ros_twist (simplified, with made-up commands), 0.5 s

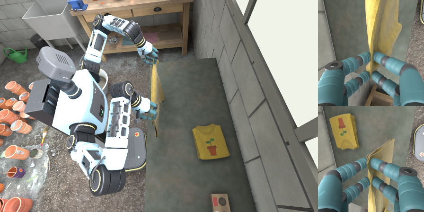R 409 -151 1153, 36 -6 -93, -92 14 -36, 0, tips 18 -10 129, 19 6 127, -19 8 128, -19 -8 128. L 463 204 1153, 36 -5 -93, -92 14 -36, 0, tips 19 9 129, 19 -6 128, -19 -8 128, -19 8 129. Base. Camera 466 -496 1805, -2 51 -86, 98 -14 -11

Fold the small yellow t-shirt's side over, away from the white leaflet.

right_twist: {linear: {x: 0.083, y: -0.013, z: -0.037}, angular: {x: 0.01, y: 0.05, z: 0.00}}
right_gripper: {position: 0.000}
right_thumb: {thumb_x: 0.000, thumb_y: 0.000, thumb_z: 0.000}
right_index: {index_x: 0.000, index_y: 0.000, index_z: 0.000}
right_middle: {middle_x: 0.000, middle_y: 0.000, middle_z: 0.000}
right_ring: {ring_x: 0.000, ring_y: 0.000, ring_z: 0.000}
left_twist: {linear: {x: 0.082, y: -0.014, z: -0.035}, angular: {x: 0.00, y: 0.04, z: 0.00}}
left_gripper: {position: 0.000}
left_thumb: {thumb_x: 0.000, thumb_y: 0.000, thumb_z: 0.000}
left_index: {index_x: 0.000, index_y: 0.000, index_z: 0.000}
left_middle: {middle_x: 0.000, middle_y: 0.000, middle_z: 0.000}
left_ring: {ring_x: 0.000, ring_y: 0.000, ring_z: 0.000}
cmd_vel: {linear: {x: 0.000, y: 0.000}, angular: {z: 0.000}}
